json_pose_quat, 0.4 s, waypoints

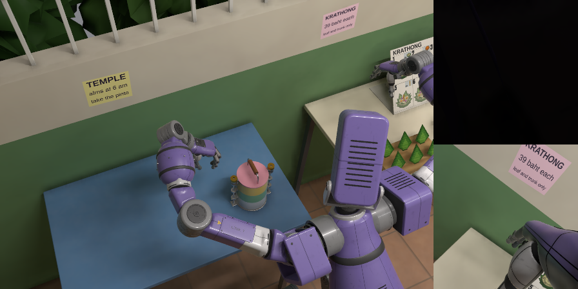R 544 -466 295, 0 0 -100, 100 0 0, 96, tips 15 -12 123, 21 106 124, 4 106 125, -13 107 122. L 509 302 244, 0 0 -100, 17 99 0, 32, tips 15 -23 124, 24 -70 125, 6 -70 125, -10 -40 66. Base. Camera -338 601 1502, 57 -23 -79, -40 -92 -2
{"right": {"position": [0.544, -0.466, 0.295], "rotation": [0.000, 0.707, 0.707, 0.000], "gripper": 0.096, "thumb": [0.015, -0.012, 0.123], "index": [0.021, 0.106, 0.124], "middle": [0.004, 0.106, 0.125], "ring": [-0.013, 0.107, 0.122]}, "left": {"position": [0.509, 0.302, 0.244], "rotation": [0.000, 0.086, 0.996, -0.002], "gripper": 0.032, "thumb": [0.015, -0.023, 0.124], "index": [0.024, -0.070, 0.125], "middle": [0.006, -0.070, 0.125], "ring": [-0.010, -0.040, 0.066]}, "base": [0.000, 0.000, 0.000]}

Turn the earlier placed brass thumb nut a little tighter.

{"left": {"position": [0.531, 0.338, 0.259], "rotation": [-0.001, -0.173, 0.985, -0.001], "gripper": 0.033}}
